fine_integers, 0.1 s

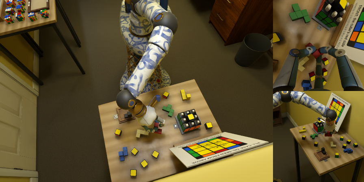R 669 7 94, 17 47 -87, 96 11 25, 16, tips 0 -17 146, 11 7 144, -15 10 146. Camera 899 -56 879, -47 -2 -88, 9 99 -7
66944,701,9446,-18430,-22066,-7236,1620,0,-1714,14648,1092,670,14374,-1521,1026,14616

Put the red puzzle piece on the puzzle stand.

65211,-1665,11518,-20545,-20638,-7531,170,0,-1271,14468,1058,662,14358,-1220,326,14416
